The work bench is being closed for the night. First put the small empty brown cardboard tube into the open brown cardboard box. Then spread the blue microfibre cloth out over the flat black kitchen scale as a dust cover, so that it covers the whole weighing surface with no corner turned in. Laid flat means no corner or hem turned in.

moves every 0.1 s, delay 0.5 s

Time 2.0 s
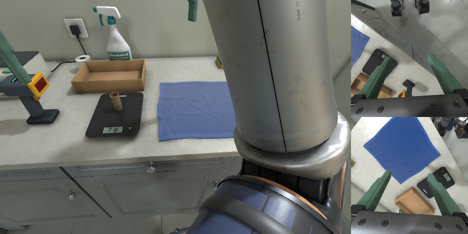C545 R515528364500600501434500425080e503485296 L445528286500600500434500425080e436485217

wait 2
R501501500
R502502501500501500500
R504503502500502500500
R505504502500503499500
R507505503499504499500e495504506
R508505503499505499500e494505507
R510506504500505499500e496505507
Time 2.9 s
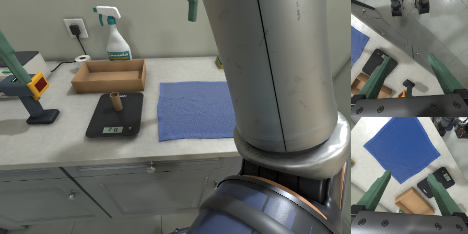C545 R515528364500600501434500425080e503485296 L445528286500600500434500425080e436485217

R512507504500506499500e496506507
R513508504500507499500e495506509
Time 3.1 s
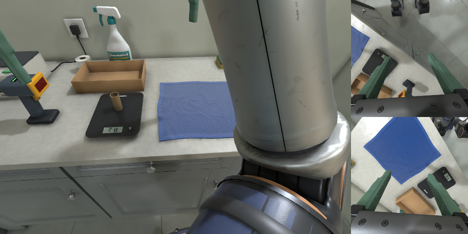C545 R516529365500600501433500426080e503485296 L445528286500600500434500425080e436485217

R514509504500508498500e494507509
R516509504500508497500e494508510
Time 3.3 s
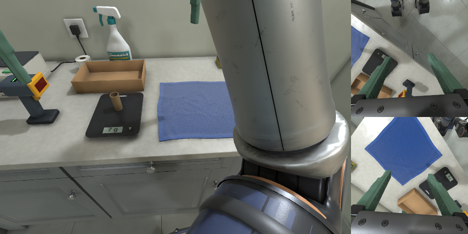C545 R518530365501600500430501428080e502486297 L445528286500600500434500425080e436485217

R518509504501509497500e493509511
R520508504501510497500e493510512
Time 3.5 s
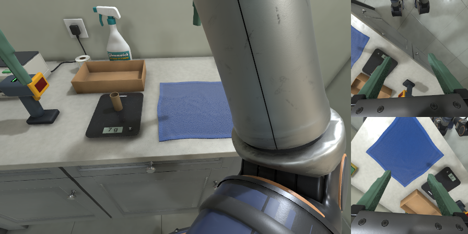C545 R520531366501600500428501431080e501487299 L445528286500600500434500425080e436485217

R522507504502511497500e493511513
R522507503502511496500e492512513
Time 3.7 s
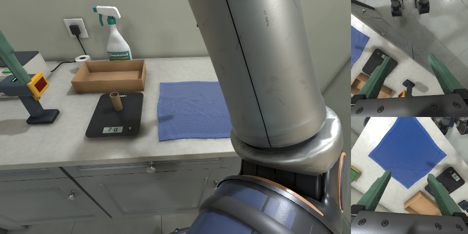C545 R523533367502600499424501435080e500489301 L445528286500600500434500425080e436485217

R523506502503511495500e491513513
R525504502503512494500e492514513
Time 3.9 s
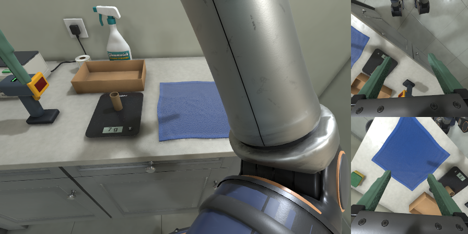C545 R526535368504600499420503440080e499490303 L445528286500600500434500425080e436485217

R527503502504512494500e492516514
R527501501505512493500e492518514
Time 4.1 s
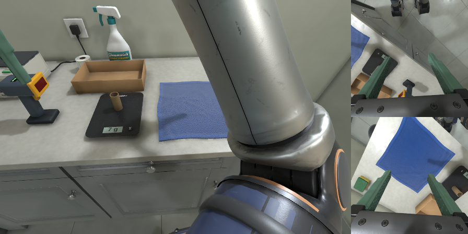C545 R530536369506600500416505446080e497492305 L445528286500600500434500425080e436485217

R527498499506513491500e491519514
R528494499507513490500e491521514
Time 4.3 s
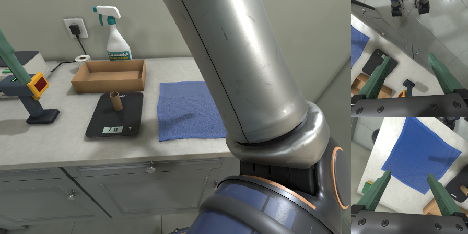C545 R535538369509600501412508453080e496495308 L445528286500600500434500425080e436485217

R527491498508512490500e492521515
R527488497509512489500e492523514
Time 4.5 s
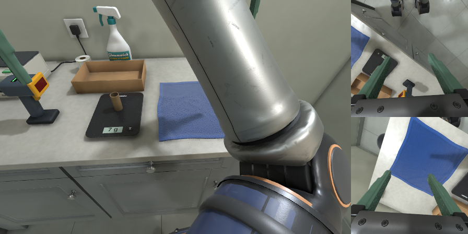C545 R541539370513599502409513462080e494498311 L445528286500600500434500425080e436485217

R524485496509511487500e492525513
R522480496510510486500e493528514
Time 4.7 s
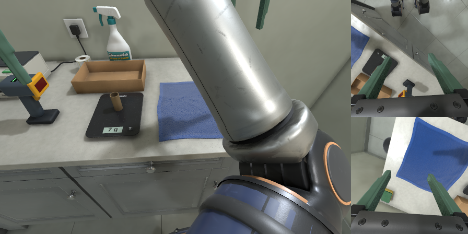C545 R546539370518598504406519471080e492502314 L445528286500600500434500425080e436485217

R519476496512509485500e494528513
R516472495513509483500e494529512
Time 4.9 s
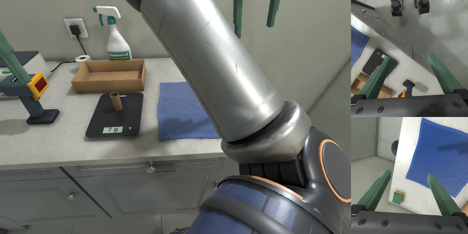C545 R553538370526596507406527481080e491506317 L445528286500600500434500425080e436485217

R511468494513508481500e495531511
R505464494513506480500e496534511
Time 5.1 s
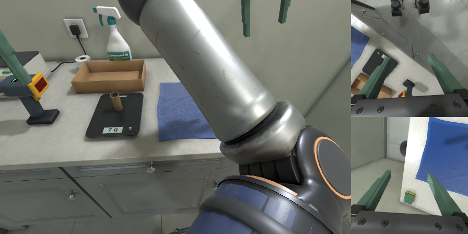C545 R558536369534593511407535492080e489511320 L445528286500600500434500425080e436485217

R498461495514504479500e497535510
R491459495514502478500e499535509
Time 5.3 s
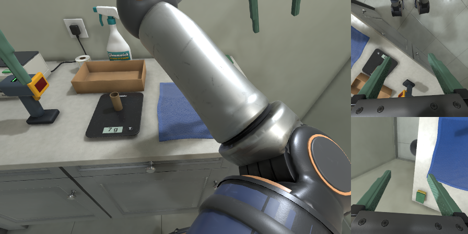C545 R563531368545588515411545502080e487517323 L445528286500600500434500425080e436485217

R484458495513500476500e501535508
R477457495511498474500e504539509
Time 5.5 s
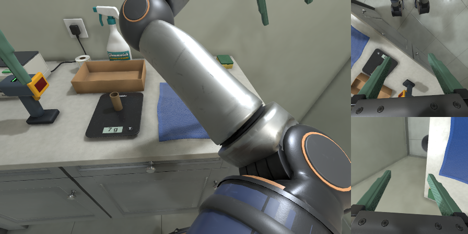C545 R567525367557580520418556513080e486523326 L445528286500600500434500425080e436485217

R471457495508497471500e510539511
R468458495502497467500e518538514
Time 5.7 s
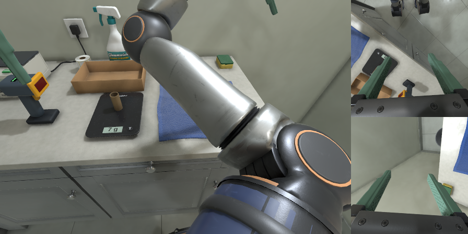C545 R568517365569568524428565523080e485530328 L445528286500600500434500425080e436485217

R468460496492499463500e531535520
R472465498483505461500e540529522
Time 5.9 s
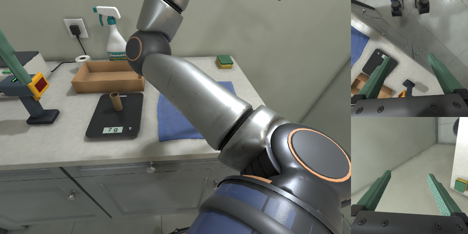C545 R566508364580553529440573531080e485537330 L445528286500600500434500425080e436485217

R477472501477511462500e545523521
R481477504473515464500e551518520
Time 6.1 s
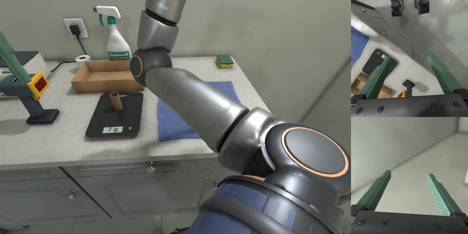C545 R561499363588533534455581537080e486546332 L445528286500600500434500425080e436485217

R483482506471519466500e553512517
R484487508471523468500e553508513
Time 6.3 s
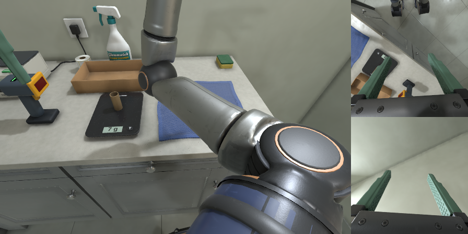C545 R554489362592510537475589538080e489554335 L445528286500600500434500425080e436485217

R482491510471526469500e554506509
R481496513472528469500e556504505
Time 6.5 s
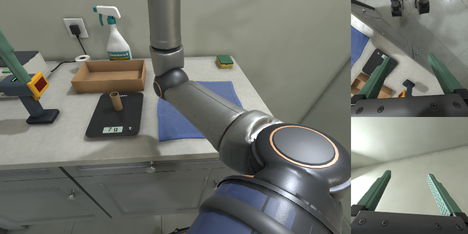C545 R547481361593487534503596528080e498560340 L445528286500600500434500425080e436485217

R481501514475528469500e558502501
R481506511481525469500e557502496
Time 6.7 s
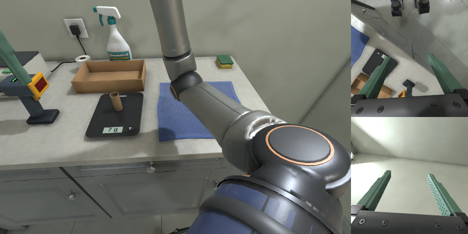C545 R543476362590468529531595506080e508564344 L445528286500600500434500425080e436485217

R479510505490519469500e556501491
R475511497498510471500e551498488
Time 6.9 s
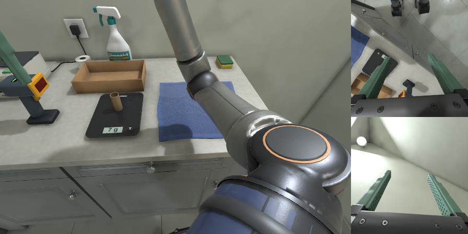C545 R539474364585452522552583480080e520566347 L445528286500600500434500425080e436485217

R471511490503501473500e543496487
R468511484505493475500e536494487
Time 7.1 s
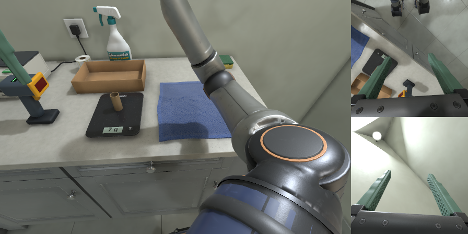C545 R534473367576437517562562452080e532567348 L445528286500600500434500425080e436485217

R463513479505488475500e533490487
R456515476505485474500e529486488
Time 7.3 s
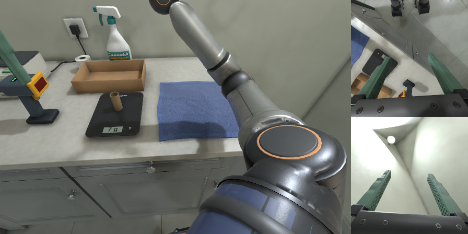C545 R530474369562423514562538432080e544567347 L445528286500600500434500425080e436485217

R441520473504482469500e523482490
R425528474501481462500e517482492
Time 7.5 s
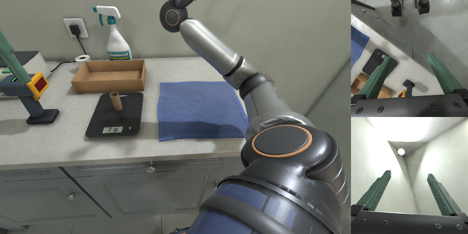C545 R525477369545411511563522425080e556567344 L445528286500600500434500425080e436485217

R422532481498485461500e508488496
R432531492496491466500
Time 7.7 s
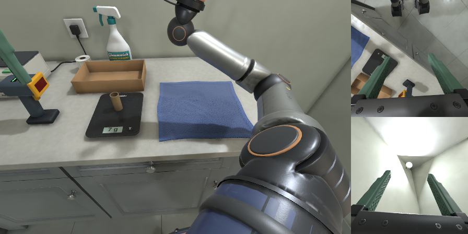C545 R517479366526404510569512429080e564566341 L445528286500600500434500425080e436485217

R440530500497496470500
R446529503498498473500
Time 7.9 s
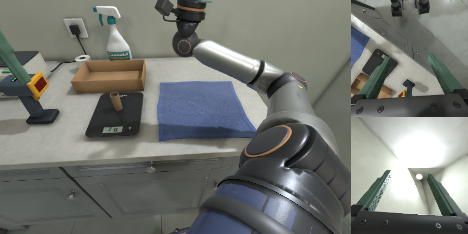C545 R508483361506400508578499437080e571563339 L445528286500600500434500425080e436485217

R452528504498499475500
R455529503499499475500
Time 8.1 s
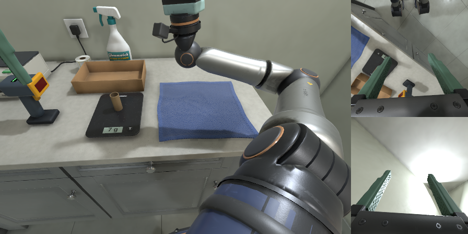C545 R492489355477403506583477449080e575559337 L445528286500600500434500425080e436485217

R458530502500499476500
R461531501500499477500
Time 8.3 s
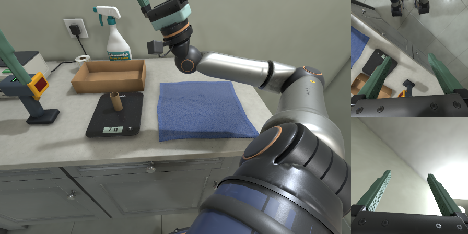C545 R477496353453412506578455456080e575559337 L445528286500600500434500425080e436485217

R463532499500499476500
R467532496501498477500
